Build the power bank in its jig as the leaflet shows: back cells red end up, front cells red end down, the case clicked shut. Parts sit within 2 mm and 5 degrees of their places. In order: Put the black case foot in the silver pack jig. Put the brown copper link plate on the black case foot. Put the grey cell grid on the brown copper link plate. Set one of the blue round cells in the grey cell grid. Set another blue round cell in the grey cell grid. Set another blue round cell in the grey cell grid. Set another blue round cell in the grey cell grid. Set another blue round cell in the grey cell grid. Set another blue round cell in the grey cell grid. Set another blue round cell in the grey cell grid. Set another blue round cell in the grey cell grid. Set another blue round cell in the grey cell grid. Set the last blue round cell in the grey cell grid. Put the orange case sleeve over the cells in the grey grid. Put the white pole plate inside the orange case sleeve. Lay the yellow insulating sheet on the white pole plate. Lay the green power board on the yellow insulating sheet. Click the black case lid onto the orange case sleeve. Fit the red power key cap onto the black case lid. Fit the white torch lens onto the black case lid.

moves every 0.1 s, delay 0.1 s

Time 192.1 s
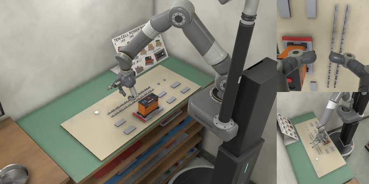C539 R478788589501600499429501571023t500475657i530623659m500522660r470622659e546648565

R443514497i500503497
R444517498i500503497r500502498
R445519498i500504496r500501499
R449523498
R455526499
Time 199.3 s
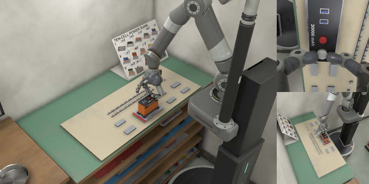C539 R519790596501600499429501571014t500479657i530597675m500517659r470597675e563637569

hold
R500503500
R500500500t500507497i500499501m500490496r500499500
R500499500t500502499i500499500m500496499
Rt500499500i500500499m500501500r500501500
Rt500498500i500501500m500502500
Ri500501500
Rt500499500i500508496m500503500r500508496
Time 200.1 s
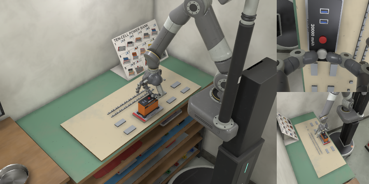C539 R519790596501600499429501571016t500478658i530596675m500517660r470597676e563637569

R500498500i500516491r500515491
R500488500i500520488r500520487
R501476500t500497500i500518488m500504500r500518487
R504462497t500488501i500512491m500512500r500513490
R508452493t500485502i500508494m500515502r500508494
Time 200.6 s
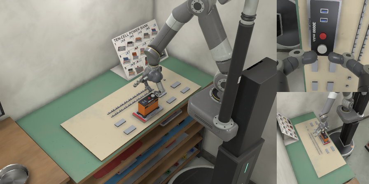C539 R519783596501600499429501571022t500476658i530618662m500521660r470618662e567635566

R513451487
R517457483i500502498r500502498
R517474484t500497500i500501499
R514491486
R507499492
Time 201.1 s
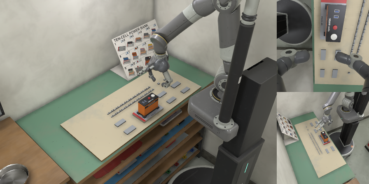C539 R527762589500600500429500571049t500463659i530624657m500535662r470624657e590626555

hold
hold
hold
hold
hold
